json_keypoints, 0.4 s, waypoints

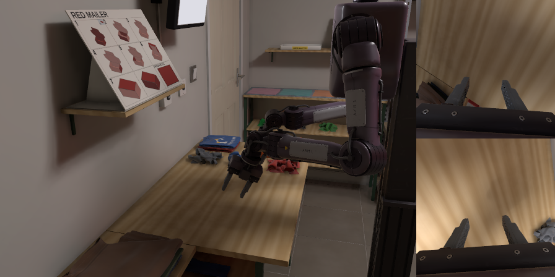R 424 -152 917, 42 0 -91, 87 -27 41, 60. L 427 128 917, 42 0 -91, -88 -25 -41, 59. Base. Camera 120 1298 1512, 30 -90 -32, -95 -31 -2
{"right": {"points": [373.5, -151.4, 1025.8, 389.2, -141.1, 900.6, 459.3, -162.6, 933.5]}, "left": {"points": [376.2, 128.2, 1025.4, 392.5, 117.9, 900.6, 461.5, 137.9, 932.8]}, "base": [0.0, 0.0, 0.000]}

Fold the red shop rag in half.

{"right": {"points": [374.2, -151.8, 1025.5, 389.9, -141.4, 900.3, 460.0, -162.9, 933.1]}, "left": {"points": [377.0, 127.9, 1025.2, 393.2, 117.7, 900.4, 462.2, 137.7, 932.5]}, "base": [11.5, -114.4, 0.000]}
